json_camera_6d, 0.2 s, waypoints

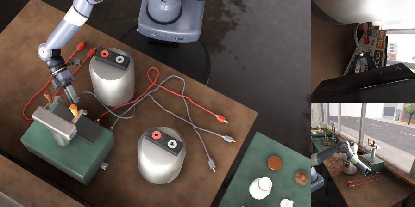R -321 -9 1661, 46 89 0, 42 -21 -88, 22. Camera 1590, 3 -41 -91
{"arm": {"position": [-0.321, -0.009, 1.661], "rotation": [0.786, -0.403, 0.469, 0.419, -0.212, -0.883], "gripper": 0.022}}

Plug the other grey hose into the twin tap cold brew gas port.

{"arm": {"position": [-0.327, -0.004, 1.672], "rotation": [0.829, -0.373, 0.416, 0.368, -0.196, -0.909], "gripper": 0.000}}
